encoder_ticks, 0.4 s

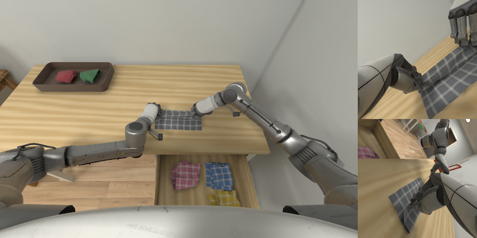R joints 28 35 -36 103 77 -67 -71, 575 -95 879, 28 20 -94, -33 94 10, 0, tips 17 42 135, 26 54 136, 7 54 137, -11 52 131. L joints 29 43 -75 108 -30 -57 92, 579 104 884, 45 -10 -89, -87 20 -46, 0, tips 17 -44 135, 26 -56 136, 7 -53 136, -11 -51 131. Torso joints 833. Base. Head 0 56. Camera 126 0 1520, 56 0 -83, 0 -100 0
2369,2442,1635,3223,2921,1287,1235,0,17,42,135,26,54,136,7,54,137,-11,52,131,2374,2538,1198,3282,1704,1397,3100,0,17,-44,135,26,-56,136,7,-53,136,-11,-51,131,833,0,0,2048,2049,2684

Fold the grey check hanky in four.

2329,2442,1628,3236,2902,1322,1190,0,19,58,129,23,43,131,6,47,133,-11,52,131,2325,2530,1204,3231,1565,1449,3176,0,20,-62,129,23,-47,132,6,-47,133,-11,-52,132,834,0,0,2048,2049,2684
